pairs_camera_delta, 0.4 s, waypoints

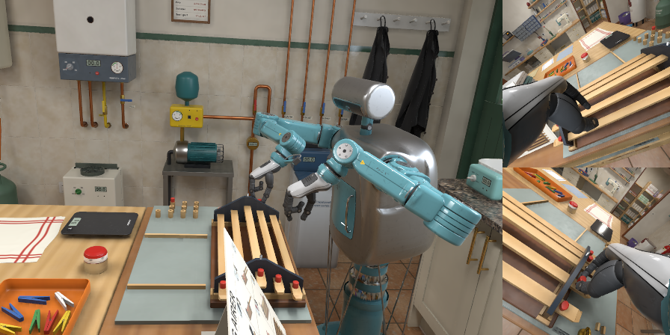R 30 109 1413, -4 99 14, -99 -3 -10, 2, tips 16 36 124, 15 62 125, 7 45 63. L 124 132 1134, -10 88 47, 97 -2 24, 12, tips 15 -28 125, 15 -66 126, 7 -44 74. Base. Camera 1516, 6 -95 -31

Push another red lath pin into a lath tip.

R: position x=-1 y=+16 z=+6 rotation rx=-0.1 ry=+0.0 rz=+0.0 grip=-2 thumb thumb_x=+0 thumb_y=+3 thumb_z=-1 index index_x=+0 index_y=-3 index_z=-1 middle middle_x=+0 middle_y=+0 middle_z=+3 | L: grip=+1 thumb thumb_x=+0 thumb_y=+0 thumb_z=+0 index index_x=+0 index_y=-1 index_z=+0 middle middle_x=+0 middle_y=+0 middle_z=+0 | base forward=+0 left=+0 turn_left=+0.0
